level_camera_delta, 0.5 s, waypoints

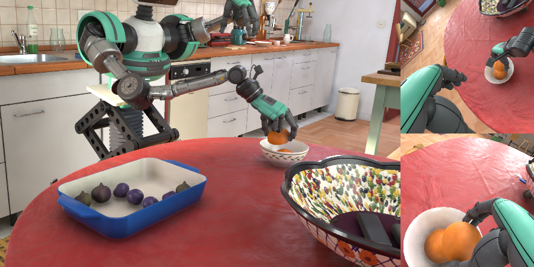R 254 344 1181, 23 95 20, 83 -8 -55, 62, tips 15 8 124, 24 84 126, 6 85 125, -10 43 56, -22 42 51. L 122 58 1393, 0 100 0, -77 0 64, 96, tips 15 12 123, 21 -106 124, 4 -106 125, -13 -107 122, -28 -104 102. Camera 444, 1 29 96, 100 -5 0

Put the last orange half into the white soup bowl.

R508542502500500500485t501512499i500494500m500495499r500500500l500500500 L500500500
